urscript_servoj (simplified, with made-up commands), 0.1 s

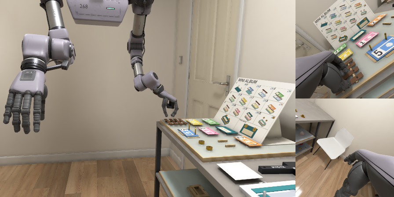R joints 21 -12 73 -14 -58 4, 606 -172 991, 0 0 -100, 100 0 0, 96, tips 15 -12 123, 26 105 124, 5 106 125, -16 106 122, -40 102 103. L joints -51 2 102 -45 -60 116, 58 386 875, 0 4 -100, -2 -100 -4, 20, tips 15 -29 124, 22 -65 125, 5 -63 125, -11 -40 66, -27 -37 59. Torso joints 749. Base. Camera 1258 -31 1154, -96 23 -15, 23 97 3
right: servoj([0.3682, -0.2141, 1.2782, -0.2436, -1.0089, 0.0728])
right: rq_move(0)
right: set_thumb([0.015, -0.012, 0.123])
right: set_index([0.026, 0.105, 0.124])
right: set_middle([0.005, 0.106, 0.125])
right: set_ring([-0.016, 0.106, 0.122])
right: set_little([-0.040, 0.102, 0.103])
left: servoj([-0.8872, 0.0278, 1.7730, -0.7890, -1.0512, 2.0312])
left: rq_move(203)
left: set_thumb([0.015, -0.029, 0.124])
left: set_index([0.022, -0.065, 0.125])
left: set_middle([0.005, -0.063, 0.125])
left: set_ring([-0.011, -0.040, 0.066])
left: set_little([-0.027, -0.037, 0.059])
set_torso([0.749])
set_base([0.000, 0.000, 0.0000])

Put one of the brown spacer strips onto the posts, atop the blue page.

right: servoj([0.3682, -0.2144, 1.2781, -0.2445, -1.0079, 0.0730])
left: servoj([-0.9037, 0.0123, 1.7202, -0.8411, -1.0078, 2.1023])
left: rq_move(202)
left: set_thumb([0.015, -0.029, 0.125])
left: set_ring([-0.011, -0.040, 0.067])
left: set_little([-0.027, -0.037, 0.060])
set_base([0.000, 0.000, 0.0002])
